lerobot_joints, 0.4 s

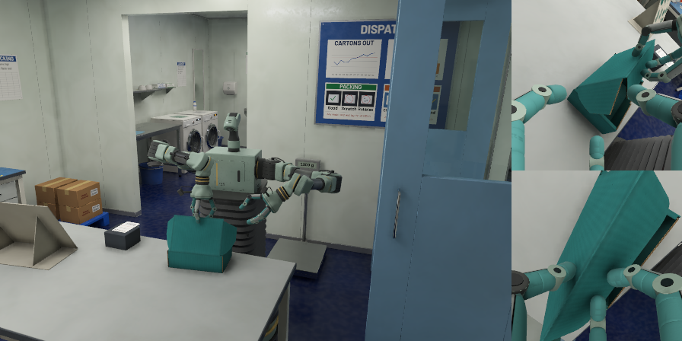R joints 113 10 -101 85 -107 99 41, 539 7 999, 18 0 -98, -98 -3 -18, 35, tips 0 -32 144, 17 11 141, -20 13 142. L joints 92 63 -81 96 -70 64 -89, 553 219 1037, 31 -78 -55, -26 -62 74, 74, tips 0 45 147, 39 -23 147, -39 -22 147. Torso joints 281. Base. Camera 1946 566 1619, -94 -22 -26, -23 97 1
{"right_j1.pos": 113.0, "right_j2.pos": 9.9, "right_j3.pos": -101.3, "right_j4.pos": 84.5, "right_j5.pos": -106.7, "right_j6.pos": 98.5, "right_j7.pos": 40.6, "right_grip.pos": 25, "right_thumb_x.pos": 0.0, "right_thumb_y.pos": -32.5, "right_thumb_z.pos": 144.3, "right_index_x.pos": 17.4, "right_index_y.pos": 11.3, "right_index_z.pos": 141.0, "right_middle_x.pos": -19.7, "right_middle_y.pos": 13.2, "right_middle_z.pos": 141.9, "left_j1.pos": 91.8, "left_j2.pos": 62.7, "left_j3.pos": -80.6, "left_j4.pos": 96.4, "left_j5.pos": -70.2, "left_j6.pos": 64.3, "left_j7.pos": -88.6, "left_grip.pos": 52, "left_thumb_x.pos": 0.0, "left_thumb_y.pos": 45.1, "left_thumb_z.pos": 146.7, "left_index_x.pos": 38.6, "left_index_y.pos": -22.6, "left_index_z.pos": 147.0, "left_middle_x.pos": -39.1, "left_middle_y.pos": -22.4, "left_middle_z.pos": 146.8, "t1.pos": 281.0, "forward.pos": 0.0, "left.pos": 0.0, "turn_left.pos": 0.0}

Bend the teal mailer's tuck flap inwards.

{"right_j1.pos": 111.2, "right_j2.pos": 9.6, "right_j3.pos": -102.1, "right_j4.pos": 83.2, "right_j5.pos": -107.1, "right_j6.pos": 97.4, "right_j7.pos": 40.0, "right_grip.pos": 35, "right_thumb_x.pos": 0.0, "right_thumb_y.pos": -33.4, "right_thumb_z.pos": 145.9, "right_index_x.pos": 27.5, "right_index_y.pos": 15.8, "right_index_z.pos": 145.7, "right_middle_x.pos": -29.8, "right_middle_y.pos": 17.0, "right_middle_z.pos": 145.8, "left_j1.pos": 91.8, "left_j2.pos": 62.7, "left_j3.pos": -80.6, "left_j4.pos": 96.3, "left_j5.pos": -70.2, "left_j6.pos": 64.3, "left_j7.pos": -88.6, "left_grip.pos": 52, "left_thumb_x.pos": 0.0, "left_thumb_y.pos": 44.8, "left_thumb_z.pos": 146.8, "left_index_x.pos": 38.2, "left_index_y.pos": -22.9, "left_index_z.pos": 147.0, "left_middle_x.pos": -39.6, "left_middle_y.pos": -21.9, "left_middle_z.pos": 146.8, "t1.pos": 280.8, "forward.pos": 0.0, "left.pos": -0.1, "turn_left.pos": 0.0}
